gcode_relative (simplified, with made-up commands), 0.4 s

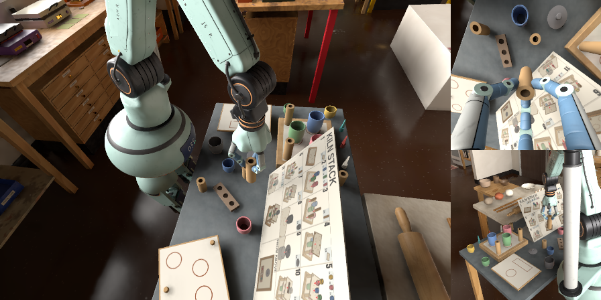R 345 -166 187, -1 -1 -100, 99 11 -1, 24, tips 0 -21 146, 17 9 146, -17 9 146. Base. Camera 386 -554 705, -18 62 -76, 98 18 -9

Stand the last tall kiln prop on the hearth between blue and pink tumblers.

G91 G1 X61.6 Y59.3 Z33.5 A0.0 B0.0 C3.3 S9.4
